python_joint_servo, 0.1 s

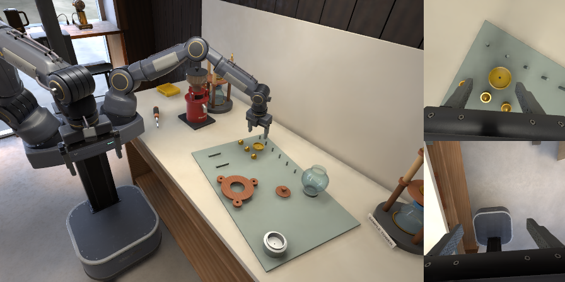R joints -33 38 -14 75 -11 76 25, 511 -57 318, 0 0 -100, 0 -100 0, 110. L joints 47 51 5 55 -34 59 74, 454 659 100, -5 20 -98, 97 23 -1, 74. Torso joints 578. Base. Camera 1094 -131 781, -62 50 -60, 60 80 4
right.servo_j([-0.577, 0.662, -0.239, 1.307, -0.184, 1.322, 0.435])
right.gripper.move(0.110)
left.servo_j([0.813, 0.883, 0.096, 0.955, -0.593, 1.021, 1.290])
left.gripper.move(0.074)
torso.move(0.578)
base.move(0.000, 0.000, 0.000)

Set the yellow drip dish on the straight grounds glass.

right.servo_j([-0.578, 0.661, -0.239, 1.309, -0.184, 1.322, 0.435])
left.servo_j([0.817, 0.932, 0.124, 0.884, -0.575, 1.045, 1.211])
